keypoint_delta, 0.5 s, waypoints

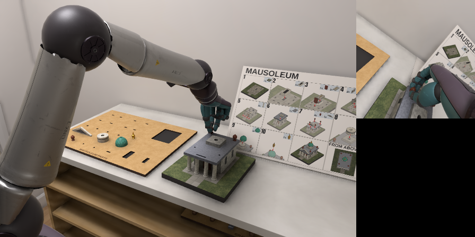R 108 381 810, 4 100 3, 55 -5 83, 5, tips 15 37 124, 23 57 126, 6 56 125, -10 43 56, -22 42 51. Base. Camera 486, 0 40 92, 100 0 0

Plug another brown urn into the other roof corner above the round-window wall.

R500502500502499504497500496t501509497i499493498m499496499r500500500l501499501 B500500500
